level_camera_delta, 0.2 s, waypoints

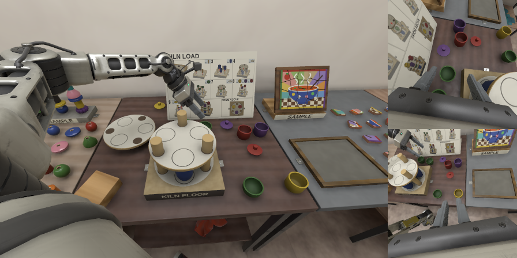R 330 195 134, -21 77 61, 95 1 32, 19. L 28 344 491, 62 79 -2, -3 0 -100, 74. Base. Head 32 43. Camera 470, 0 68 74, 100 0 0

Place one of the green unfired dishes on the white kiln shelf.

R500500500 L504540506501500501500 B500500500 E500499
